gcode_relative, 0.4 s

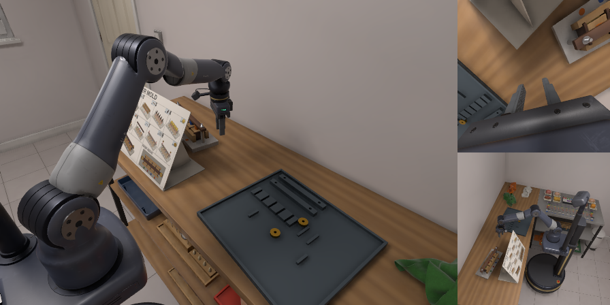R 630 174 153, 1 0 -100, 43 90 1, 37. Base. Camera 70 -501 649, 55 61 -57, 74 -67 0

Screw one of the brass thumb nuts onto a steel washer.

G91 G1 X-8.3 Y-103.7 Z-12.6 A0.0 B0.2 C28.7 S37.5
